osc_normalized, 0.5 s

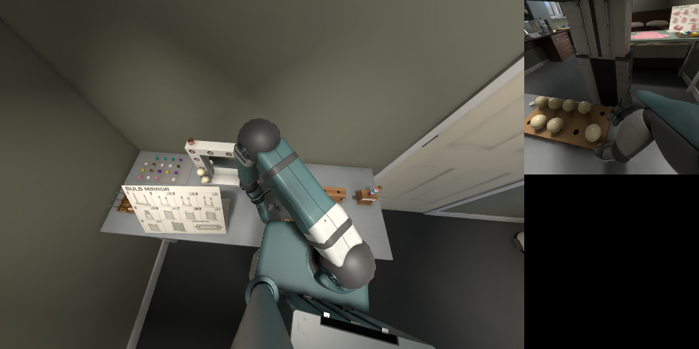R 230 161 114, 21 -65 -73, -97 -5 -23, 46, tips 15 16 124, 21 77 125, 4 77 126. Base. Head 12 62. Camera 3 187 949, 46 10 -88, 22 -98 0

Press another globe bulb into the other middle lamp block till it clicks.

[-0.314, -0.593, -0.059, -0.183, 0.443, -0.082, 0.06, 0.000, 0.000, 0.000, 0.000, 0.000, 0.000, 0.000, 0.000, 0.000, 0.000, 0.000, 0.000, 0.000, 0.000]
